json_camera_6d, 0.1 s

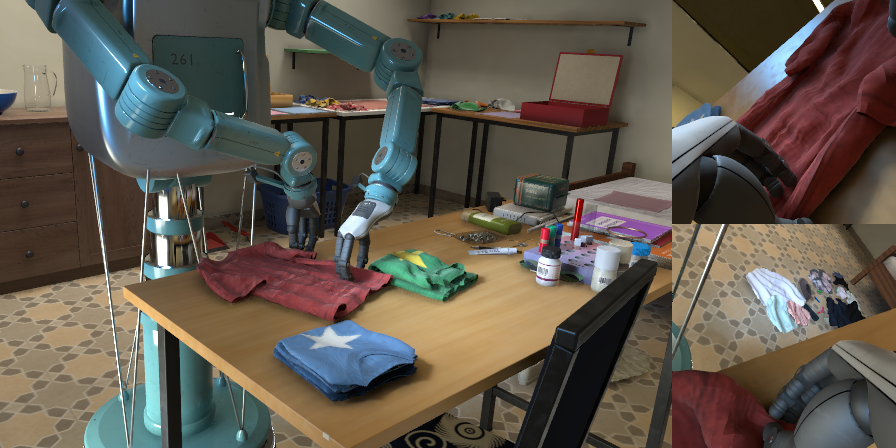R -78 56 1304, -13 99 8, 37 -3 93, 8, tips 17 41 120, 21 60 122, 4 66 123. L 33 89 1208, -4 96 28, 57 -20 80, 31, tips 15 -25 124, 21 -70 125, 4 -72 125. Base. Camera 440, 4 -96 -28
{"right": {"position": [-0.078, 0.056, 1.304], "rotation": [-0.920, -0.149, 0.361, 0.369, -0.026, 0.929], "gripper": 0.008, "thumb": [0.017, 0.041, 0.120], "index": [0.021, 0.060, 0.122], "middle": [0.004, 0.066, 0.123]}, "left": {"position": [0.033, 0.089, 1.208], "rotation": [-0.822, -0.193, 0.536, 0.568, -0.204, 0.797], "gripper": 0.031, "thumb": [0.015, -0.025, 0.124], "index": [0.021, -0.070, 0.125], "middle": [0.004, -0.072, 0.125]}, "base": [0.000, 0.000, 0.000]}

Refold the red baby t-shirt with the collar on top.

{"right": {"position": [-0.079, 0.057, 1.303], "rotation": [-0.921, -0.146, 0.362, 0.366, -0.002, 0.931], "gripper": 0.000, "thumb": [0.017, 0.045, 0.118], "index": [0.020, 0.057, 0.121], "middle": [0.004, 0.062, 0.123]}, "left": {"position": [0.032, 0.090, 1.206], "rotation": [-0.822, -0.193, 0.536, 0.568, -0.204, 0.797], "gripper": 0.017, "thumb": [0.016, -0.038, 0.121], "index": [0.021, -0.062, 0.123], "middle": [0.004, -0.067, 0.124]}, "base": [0.000, 0.000, 0.000]}
